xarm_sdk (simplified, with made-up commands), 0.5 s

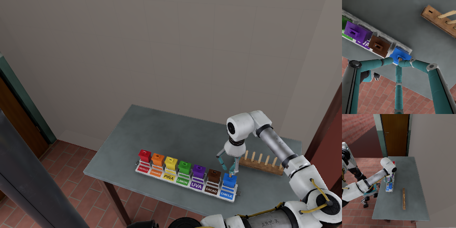R 405 -435 164, -1 3 -100, -43 -90 -2, 9, tips 0 -22 200, 4 3 198, -5 3 199. Base. Camera -189 -214 1131, 71 2 -70, -6 -99 -8
arm.set_servo_cartesian([404.9, -434.6, 163.6, -178.7, 1.5, -25.4])
arm.set_gripper_position(44)
arm.move_thumb(0.0, -21.6, 199.8)
arm.move_index(4.5, 2.5, 198.5)
arm.move_middle(-5.4, 2.8, 198.7)
base.move(0.0, 0.0, 0.0)

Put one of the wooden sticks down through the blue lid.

arm.set_servo_cartesian([405.5, -434.9, 145.2, -178.7, 1.6, -25.4])
arm.set_gripper_position(55)
arm.move_thumb(0.0, -21.5, 199.8)
arm.move_index(-7.8, 2.7, 194.5)
arm.move_middle(6.8, 1.4, 194.6)
base.move(-0.1, -0.1, 0.0)
